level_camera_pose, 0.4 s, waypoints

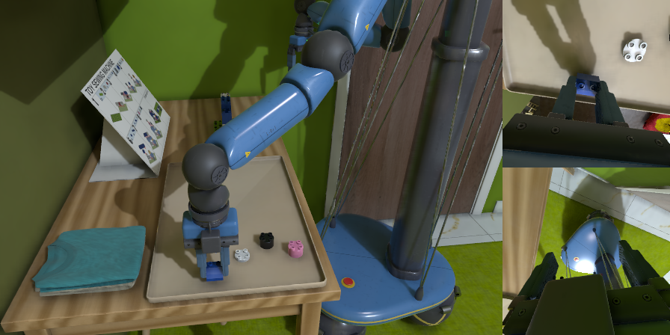R 182 416 1414, 0 100 -1, 78 0 62, 94. L -79 534 526, 0 100 0, 100 0 10, 30. Base. Camera 574, -1 51 86, 100 2 0
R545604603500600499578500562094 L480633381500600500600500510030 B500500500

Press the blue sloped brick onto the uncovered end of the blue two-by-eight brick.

R545604604 L480621397500600500600500510001
